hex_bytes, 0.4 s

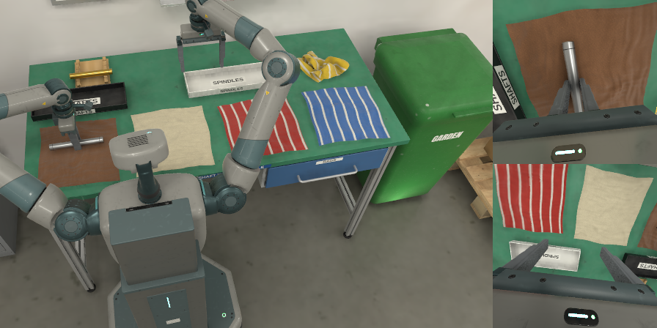R -106 1088 1260, 0 100 0, -97 0 -23, 128. L -557 1315 1068, 0 100 0, 24 0 -97, 24. Base. Camera 2195, 4 80 60, 100 -5 0

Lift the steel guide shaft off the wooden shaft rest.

8008008008008008000007FC7FC82A800800800E34800800800
